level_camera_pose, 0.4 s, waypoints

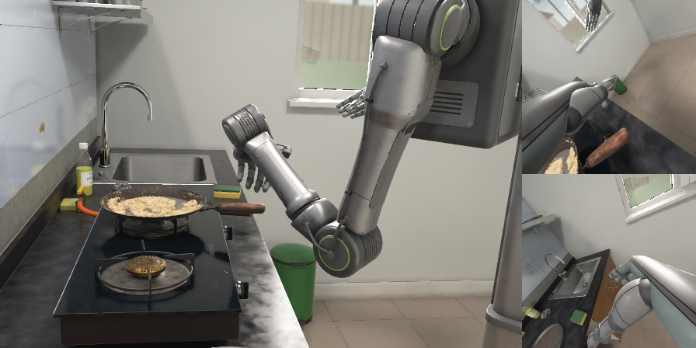R 303 206 1855, -84 53 -9, -6 7 100, 114, tips 18 -13 147, 25 124 148, 5 125 149, -15 125 145, -33 123 122. L 8 376 1263, -6 99 15, -27 13 -95, 0, tips 77 -114 95, 27 -96 125, 5 -100 132, -16 -93 126, -38 -81 108. Camera 550, 1 24 97, 100 -5 0
R576551714416553491494507600114t500500500i500500500m500500500r500500500l500500500 L502594566494599515473513405000t500500500i500500500m500500500r500500500l500500500

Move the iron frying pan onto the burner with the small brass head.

L502584566494599515473513404000i500499500
